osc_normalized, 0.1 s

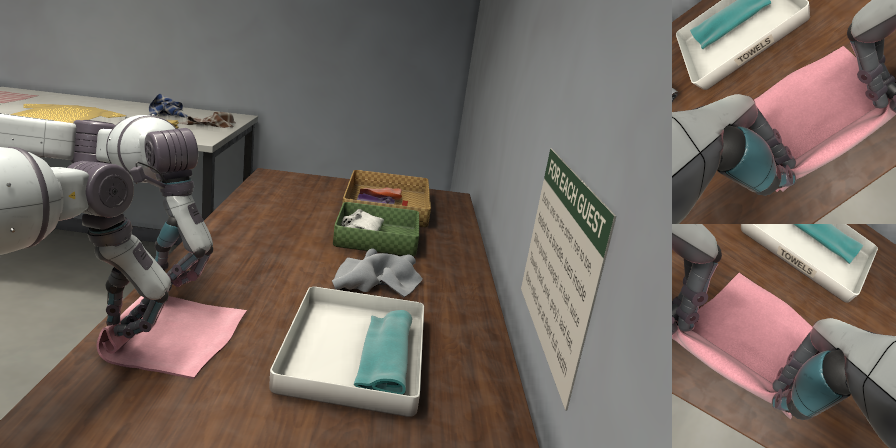R 776 -16 858, -41 7 -91, 91 8 -40, 0, tips 22 44 154, 30 64 155, 6 62 154. L 781 164 859, -42 -6 -91, -90 12 41, 0, tips 21 -44 154, 30 -62 155, 6 -61 153. Base. Camera 1219 -923 1402, -10 94 -33, 99 14 9

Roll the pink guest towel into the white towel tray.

[0.016, -0.001, -0.010, 0.003, 0.042, 0.001, 0.99, 0.000, 0.000, 0.000, 0.000, 0.000, 0.000, 0.000, 0.000, 0.000, 0.020, -0.001, -0.009, -0.008, 0.043, -0.004, 1.00, 0.000, 0.000, 0.000, 0.000, 0.000, 0.000, 0.000, 0.000, 0.000, 0.000, 0.000, 0.000]
